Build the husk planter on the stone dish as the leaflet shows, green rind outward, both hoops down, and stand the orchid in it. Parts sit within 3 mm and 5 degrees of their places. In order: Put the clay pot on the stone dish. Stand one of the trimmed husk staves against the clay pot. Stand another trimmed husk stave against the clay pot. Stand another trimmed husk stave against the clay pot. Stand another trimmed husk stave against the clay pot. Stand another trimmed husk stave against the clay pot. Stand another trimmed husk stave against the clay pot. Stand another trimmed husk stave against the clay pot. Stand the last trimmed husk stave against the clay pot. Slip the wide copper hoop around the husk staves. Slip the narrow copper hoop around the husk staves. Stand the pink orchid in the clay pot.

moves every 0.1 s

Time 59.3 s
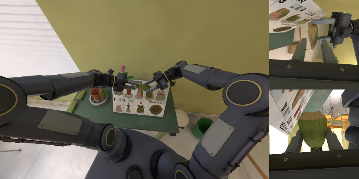C552 R516609339419557487516500401048e570538278 L502601337589544513543410507032e430529269

L505502500500499500468
hold
hold
hold
hold
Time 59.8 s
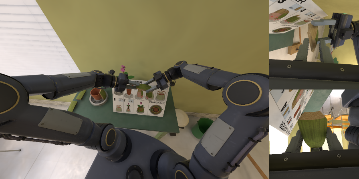C552 R516609339419557487516500401048e570538278 L504602337589544514543410508015e430529270

hold
hold
hold
R500499499500500500515
hold
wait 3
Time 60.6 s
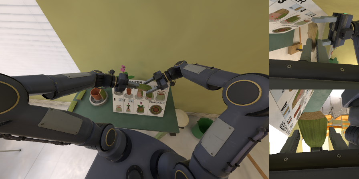C552 R516609339419557487516500401063e570538278 L504602337589544514543410508010e430529270

hold
R501499499
R503498499 L499498498
R507495499e499499499 L496497498
R513491500 L491495497
R517487502 L485493496501501500500
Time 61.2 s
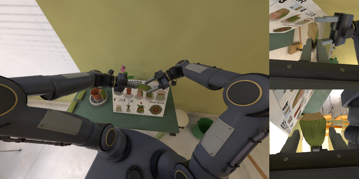C552 R519608339419557487516500401063e570538277 L502601337589544514543410508010e430529268

R520486502 L477493494503502503500
R519486502 L469494493505504507500
R515489501 L460497490507507513500
R510493501 L453500489509510517500
R504496500 L449502491510513520500
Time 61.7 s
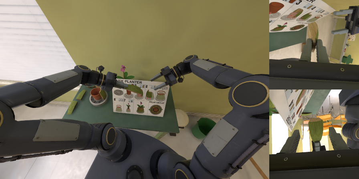C552 R527602341419557487516500401063e572538276 L484599333582556511557418494010e431530257

L446503496511515521500
L445503503510517522500
L444504509509519522500
L448509513508519521500
L450515514507520521500
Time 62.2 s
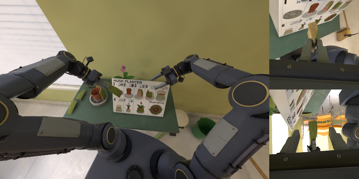C552 R527602341419557487516500401063e572538276 L456601336558581502575447461010e432529261

L455524513506521521500
L459533511504522520500
L464541510502523519500
L467544509501523519500
L470544509501521517500
